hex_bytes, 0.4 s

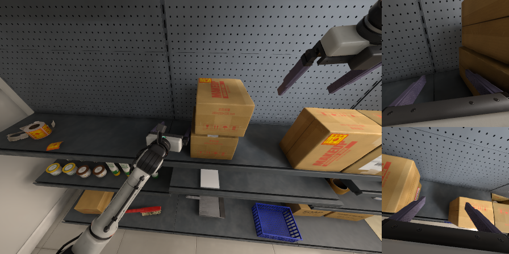R 343 163 357, 12 86 49, 99 -9 -9, 128. L -69 397 459, 20 28 94, 98 -2 -20, 127. Base. Head 5 41. Camera 1371, 0 66 75, 100 0 0

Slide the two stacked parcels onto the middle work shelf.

80080080080080080000D85C7A77D08007DD832000800800800800800
